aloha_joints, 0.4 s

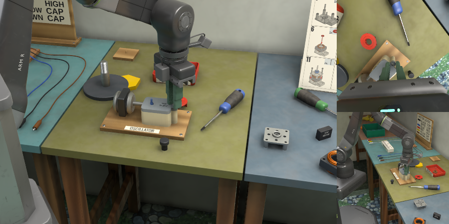R joints 73 34 85 0 61 -168, 144 -491 75, 0 0 -100, -100 -9 0, 16. Torso joints 355. Base. Camera -702 -4 700, 73 -40 -56, -49 -87 -1
[1.269, 0.602, 1.478, -0.004, 1.062, -2.926, 0.15, 0.355, 0.000, 0.000, 0.000]

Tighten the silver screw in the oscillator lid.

[1.272, 0.599, 1.480, 0.001, 1.057, -2.930, 0.00, 0.355, 0.000, 0.000, 0.000]
